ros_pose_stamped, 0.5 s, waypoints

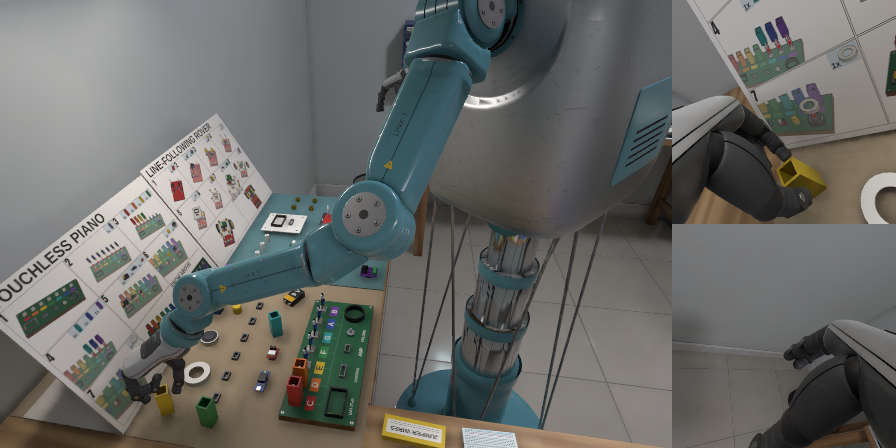R 543 -165 255, 0 0 -100, 100 0 0, 96, tips 15 -12 123, 21 106 124, 4 106 125. L 184 723 48, 0 0 -100, -27 -96 0, 19, tips 15 -23 124, 15 -71 125, 6 -43 74. Base. Camera -376 774 668, 67 -52 -53, -62 -78 -2
right_pose: {position: {x: 0.5426, y: -0.1652, z: 0.2549}, orientation: {x: -0.707, y: -0.707, z: 0.000, w: 0.000}}
right_gripper: {position: 0.0960}
right_thumb: {thumb_x: 0.0150, thumb_y: -0.0120, thumb_z: 0.1231}
right_index: {index_x: 0.0212, index_y: 0.1056, index_z: 0.1243}
right_middle: {middle_x: 0.0040, middle_y: 0.1063, middle_z: 0.1253}
left_pose: {position: {x: 0.1838, y: 0.7230, z: 0.0482}, orientation: {x: 0.990, y: -0.138, z: 0.000, w: 0.000}}
left_gripper: {position: 0.0193}
left_thumb: {thumb_x: 0.0149, thumb_y: -0.0227, thumb_z: 0.1243}
left_index: {index_x: 0.0153, index_y: -0.0707, index_z: 0.1251}
left_middle: {middle_x: 0.0064, middle_y: -0.0434, middle_z: 0.0742}
base: {forward: 0.0000, left: 0.0000, turn_left: 0.000}

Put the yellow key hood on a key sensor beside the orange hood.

right_pose: {position: {x: 0.5425, y: -0.1652, z: 0.2550}, orientation: {x: -0.707, y: -0.707, z: 0.000, w: 0.000}}
left_pose: {position: {x: 0.1837, y: 0.7231, z: 0.0450}, orientation: {x: 0.990, y: -0.138, z: 0.000, w: -0.001}}
left_gripper: {position: 0.0135}
left_thumb: {thumb_x: 0.0149, thumb_y: -0.0277, thumb_z: 0.1243}
left_index: {index_x: 0.0153, index_y: -0.0667, index_z: 0.1251}
left_middle: {middle_x: 0.0061, middle_y: -0.0434, middle_z: 0.0742}
base: {forward: 0.0000, left: -0.0001, turn_left: 0.000}
